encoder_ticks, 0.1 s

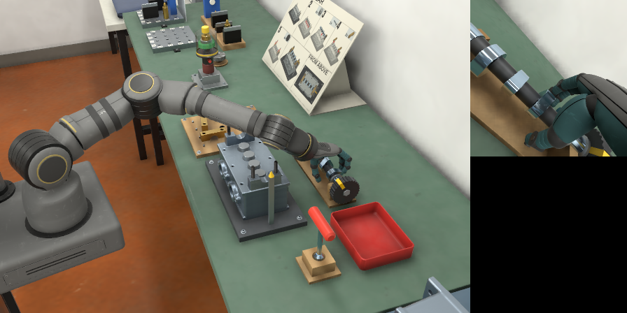R joints 164 -74 107 72 113 47 -63, 673 -194 32, 22 -4 -98, 96 -17 22, 51, tips 12 7 105, 20 71 105, 6 71 105. Torso joints 515. Base. Camera 54 -957 784, 35 73 -59, 89 -46 -4
3913,1202,3269,2869,3338,2583,1327,51,12,7,105,20,71,105,6,71,105,515,0,0,2048

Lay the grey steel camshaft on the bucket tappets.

3913,1202,3269,2869,3338,2583,1327,43,12,11,105,20,67,105,6,67,105,515,0,0,2048
